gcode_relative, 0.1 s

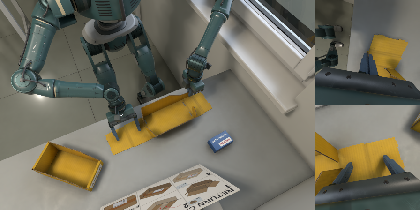R 498 -194 18, 53 -4 -85, -8 -100 0, 90. L 474 152 31, 1 -3 -100, 100 -8 1, 2. Base. Camera 892 -262 907, -44 24 -87, 51 86 -1

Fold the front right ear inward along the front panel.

T2 G91 G1 X0.4 Y-0.1 Z0.0 A0.1 B0.2 C-0.5 S0.0
